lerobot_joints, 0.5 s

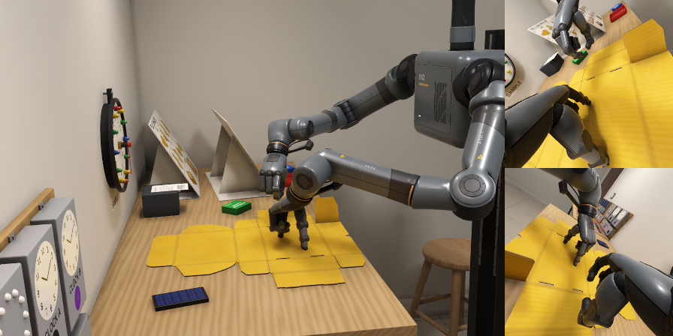R joints 36 51 -47 109 70 -48 -12, 560 -61 871, 6 15 -99, 45 88 16, 18, tips 17 22 108, 26 70 109, 6 44 75, -13 40 67. L joints 23 35 -29 102 58 -68 -25, 560 117 816, 1 0 -100, -47 88 -1, 63, tips 18 8 122, 28 -100 125, 6 -44 75, -13 -40 67. Torso joints 643. Base. Camera 812 1451 1331, -12 -97 -23, -99 13 -5
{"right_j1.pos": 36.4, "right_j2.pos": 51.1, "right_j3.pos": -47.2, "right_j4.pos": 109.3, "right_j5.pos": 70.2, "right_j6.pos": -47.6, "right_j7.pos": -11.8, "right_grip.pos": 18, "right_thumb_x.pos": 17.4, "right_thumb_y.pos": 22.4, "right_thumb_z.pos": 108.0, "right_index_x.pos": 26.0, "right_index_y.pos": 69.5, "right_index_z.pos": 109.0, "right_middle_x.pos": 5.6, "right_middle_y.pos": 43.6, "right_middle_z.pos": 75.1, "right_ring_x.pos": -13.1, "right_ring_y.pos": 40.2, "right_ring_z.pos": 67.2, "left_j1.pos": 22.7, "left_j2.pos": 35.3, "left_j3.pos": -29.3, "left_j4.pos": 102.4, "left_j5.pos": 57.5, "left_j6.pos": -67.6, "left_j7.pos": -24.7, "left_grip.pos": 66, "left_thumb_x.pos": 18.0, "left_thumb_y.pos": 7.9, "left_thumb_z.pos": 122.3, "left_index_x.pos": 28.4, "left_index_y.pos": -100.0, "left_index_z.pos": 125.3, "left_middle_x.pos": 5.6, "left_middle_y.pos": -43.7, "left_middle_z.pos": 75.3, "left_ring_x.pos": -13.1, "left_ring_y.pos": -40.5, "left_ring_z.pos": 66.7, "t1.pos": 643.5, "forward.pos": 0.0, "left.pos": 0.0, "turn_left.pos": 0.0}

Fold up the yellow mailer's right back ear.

{"right_j1.pos": 44.8, "right_j2.pos": 42.5, "right_j3.pos": -46.2, "right_j4.pos": 82.1, "right_j5.pos": 84.6, "right_j6.pos": -49.4, "right_j7.pos": -34.0, "right_grip.pos": 19, "right_thumb_x.pos": 17.3, "right_thumb_y.pos": 22.6, "right_thumb_z.pos": 107.9, "right_index_x.pos": 25.9, "right_index_y.pos": 69.7, "right_index_z.pos": 109.0, "right_middle_x.pos": 5.6, "right_middle_y.pos": 43.6, "right_middle_z.pos": 75.4, "right_ring_x.pos": -13.1, "right_ring_y.pos": 40.2, "right_ring_z.pos": 67.4, "left_j1.pos": 22.8, "left_j2.pos": 35.2, "left_j3.pos": -30.3, "left_j4.pos": 101.1, "left_j5.pos": 57.2, "left_j6.pos": -67.8, "left_j7.pos": -25.4, "left_grip.pos": 50, "left_thumb_x.pos": 16.0, "left_thumb_y.pos": 4.9, "left_thumb_z.pos": 123.3, "left_index_x.pos": 27.4, "left_index_y.pos": -88.5, "left_index_z.pos": 127.5, "left_middle_x.pos": 5.6, "left_middle_y.pos": -43.7, "left_middle_z.pos": 75.2, "left_ring_x.pos": -13.0, "left_ring_y.pos": -40.2, "left_ring_z.pos": 67.2, "t1.pos": 642.8, "forward.pos": 0.0, "left.pos": 0.0, "turn_left.pos": 0.0}
